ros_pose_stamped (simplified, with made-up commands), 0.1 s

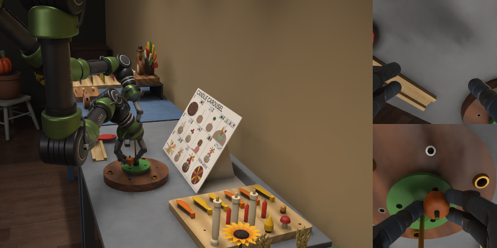R 468 -37 89, 15 17 -97, -72 69 1, 21, tips 0 -19 145, 12 19 147, -12 18 146. L 664 191 129, -13 -3 -99, 5 -100 3, 75, tips 0 47 145, 12 -46 147, -12 -45 147. Base. Camera -458 -1070 685, 72 61 -32, 65 -76 3
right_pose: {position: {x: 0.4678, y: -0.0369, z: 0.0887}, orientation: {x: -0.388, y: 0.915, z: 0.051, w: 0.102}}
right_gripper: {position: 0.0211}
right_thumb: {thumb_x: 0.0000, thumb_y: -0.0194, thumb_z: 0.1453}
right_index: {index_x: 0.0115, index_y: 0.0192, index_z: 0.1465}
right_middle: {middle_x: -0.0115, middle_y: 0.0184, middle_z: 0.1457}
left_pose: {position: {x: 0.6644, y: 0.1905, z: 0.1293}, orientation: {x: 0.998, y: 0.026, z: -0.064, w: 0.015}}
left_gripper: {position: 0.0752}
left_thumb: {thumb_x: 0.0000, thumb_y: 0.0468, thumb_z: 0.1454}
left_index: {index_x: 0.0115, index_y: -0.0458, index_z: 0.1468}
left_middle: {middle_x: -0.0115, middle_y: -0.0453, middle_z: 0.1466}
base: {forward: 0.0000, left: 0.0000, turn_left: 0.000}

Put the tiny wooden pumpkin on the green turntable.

right_pose: {position: {x: 0.4676, y: -0.0362, z: 0.0830}, orientation: {x: -0.388, y: 0.916, z: 0.042, w: 0.096}}
right_gripper: {position: 0.0059}
right_thumb: {thumb_x: 0.0000, thumb_y: -0.0132, thumb_z: 0.1431}
right_index: {index_x: 0.0115, index_y: 0.0136, index_z: 0.1449}
right_middle: {middle_x: -0.0115, middle_y: 0.0142, middle_z: 0.1442}
left_pose: {position: {x: 0.6645, y: 0.1906, z: 0.1292}, orientation: {x: 0.998, y: 0.026, z: -0.064, w: 0.014}}
left_gripper: {position: 0.0757}
left_thumb: {thumb_x: 0.0000, thumb_y: 0.0475, thumb_z: 0.1454}
base: {forward: 0.0001, left: 0.0001, turn_left: 0.000}
